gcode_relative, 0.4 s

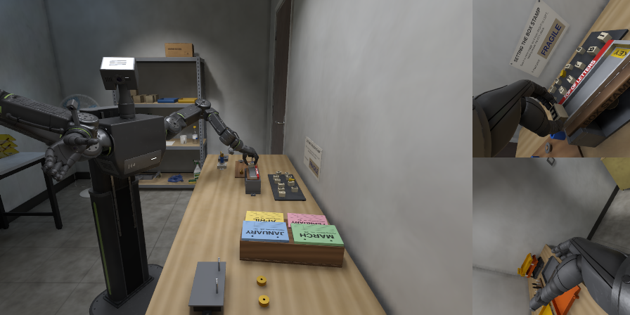R 437 -428 408, 99 -15 2, -13 -92 -38, 81, tips 13 -10 103, 18 89 104, 3 90 105, -11 90 102, -24 88 86. L 381 504 114, 1 33 -95, -85 -50 -18, 27, tips 13 -19 104, 19 -59 106, 5 -59 105, -8 -35 50, -18 -34 45. Base. Camera 1015 -708 566, -49 82 -29, 86 52 0

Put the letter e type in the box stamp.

T2 G91 G1 X3.3 Y1.8 Z-5.6 A-4.3 B6.4 C-0.2 S11.4
T2 M100 (thumb) 1.0 -7.7 -1.4
T2 M100 (index) 0.1 4.4 -0.6
T2 M100 (middle) 0.1 3.1 -1.9
T2 M100 (ring) 0.1 0.0 -0.9
T2 M100 (little) -0.3 0.2 -1.0
